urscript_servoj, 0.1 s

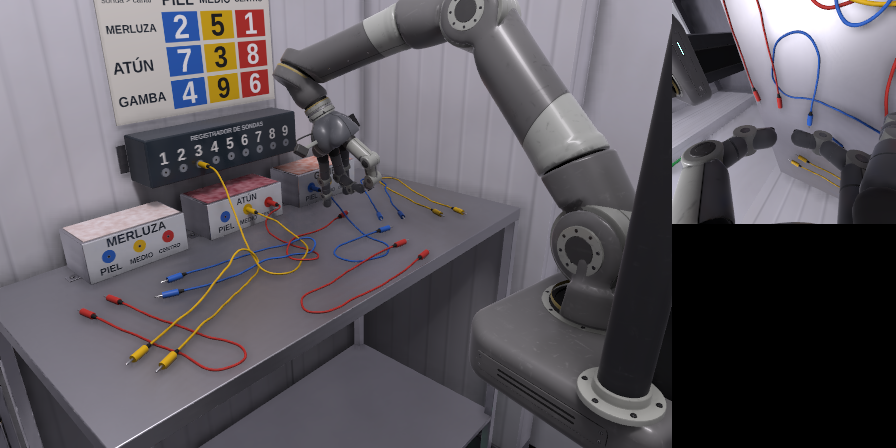R joints 5 38 24 76 -67 127 -26, 559 33 114, -47 -28 -84, 88 -6 -47, 17, tips 0 -21 158, 30 125 157, 0 19 160, -30 125 157. Torso joints 681. Base. Camera -266 682 475, 76 -52 -39, -58 -82 -2
servoj([0.0952, 0.6579, 0.4200, 1.3304, -1.1610, 2.2143, -0.4484])
rq_move(227)
set_thumb([0.000, -0.021, 0.158])
set_index([0.030, 0.125, 0.157])
set_middle([0.000, 0.019, 0.160])
set_ring([-0.030, 0.125, 0.157])
set_torso([0.681])
set_base([0.000, 0.000, 0.0000])

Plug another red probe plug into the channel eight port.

servoj([0.0974, 0.6722, 0.4230, 1.3416, -1.1447, 2.1787, -0.4183])
set_thumb([0.000, -0.022, 0.158])
set_ring([-0.030, 0.124, 0.157])
set_base([0.000, 0.000, -0.0004])
